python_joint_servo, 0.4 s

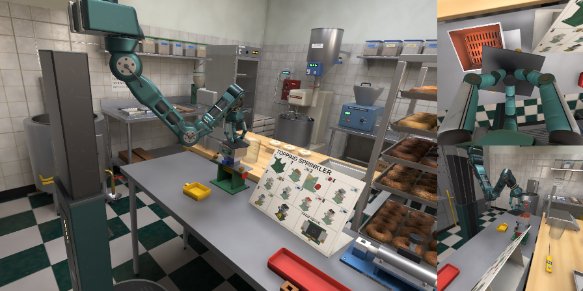R joints 24 35 103 43 -111 127, 546 -126 296, 15 -4 -99, -61 -79 -6, 19, tips 0 -17 152, 15 9 151, -17 10 152. Torso joints 833. Base. Camera -288 -886 634, 65 69 -32, 74 -67 6
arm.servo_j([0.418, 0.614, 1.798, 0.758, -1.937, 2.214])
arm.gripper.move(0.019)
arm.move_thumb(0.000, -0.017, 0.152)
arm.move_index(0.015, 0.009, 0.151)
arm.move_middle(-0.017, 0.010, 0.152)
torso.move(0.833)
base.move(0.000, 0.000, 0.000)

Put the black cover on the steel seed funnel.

arm.servo_j([0.287, 0.714, 1.523, 0.782, -1.898, 2.003])
arm.gripper.move(0.005)
arm.move_thumb(0.000, -0.003, 0.145)
arm.move_index(-0.003, 0.000, 0.141)
arm.move_middle(0.003, 0.000, 0.140)
base.move(0.000, 0.000, 0.001)
